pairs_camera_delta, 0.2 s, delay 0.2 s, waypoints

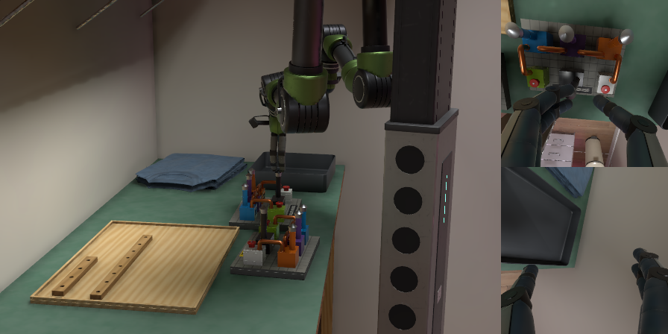R 203 -212 2374, -21 47 86, -19 -88 44, 126, tips 0 -75 146, 12 74 147, -12 74 147. L 80 -10 2105, 0 97 24, 16 -24 96, 27, tips 0 21 145, 12 -23 148, -12 -24 148. Base. Camera 1481, 0 -97 -25

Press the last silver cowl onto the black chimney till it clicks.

R: position x=+0 y=+0 z=+1 rotation rx=+0.4 ry=-0.2 rz=-0.2 thumb thumb_x=+0 thumb_y=+0 thumb_z=+0 index index_x=+0 index_y=+0 index_z=+0 middle middle_x=+0 middle_y=+0 middle_z=+0 | L: position x=-20 y=-29 z=+11 rotation rx=+0.1 ry=+0.1 rz=-0.2 grip=+2 thumb thumb_x=+0 thumb_y=+2 thumb_z=+0 index index_x=+0 index_y=-2 index_z=+0 middle middle_x=+0 middle_y=+0 middle_z=+0 | base forward=+0 left=+0 turn_left=+0.0
